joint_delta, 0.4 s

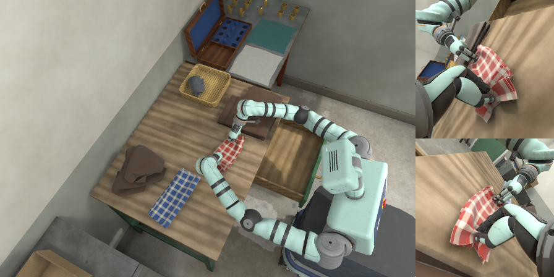R joints 89 45 -38 67 120 -93 -23, 695 -123 816, 12 2 -99, 14 99 3, 0, tips 11 23 104, 17 35 103, 4 35 104. L joints 99 26 -34 44 115 -98 -36, 717 24 818, 15 -5 -99, 7 100 -4, 1, tips 11 -25 105, 18 -38 104, 3 -39 106. Torso joints 74. Base. Camera 410 578 2148, 26 -43 -86, -89 -45 -5

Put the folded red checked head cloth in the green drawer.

R514512503516520481517500t505531487i497483489m501492495 L507513497536512479544499t506464483i497520488m501513491
